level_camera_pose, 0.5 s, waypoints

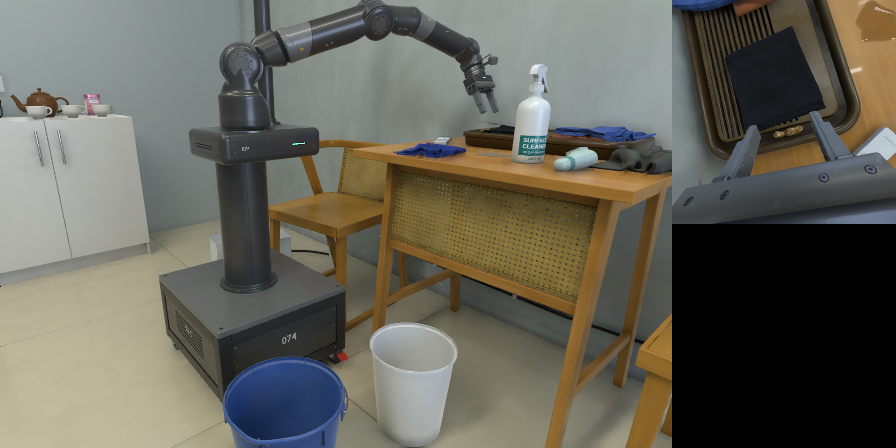R 528 61 1508, 31 87 -39, -78 -1 -63, 66. Camera 929, 0 30 95, 100 0 0
R632515627531587461422499437066

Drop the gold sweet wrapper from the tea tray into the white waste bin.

R632523628
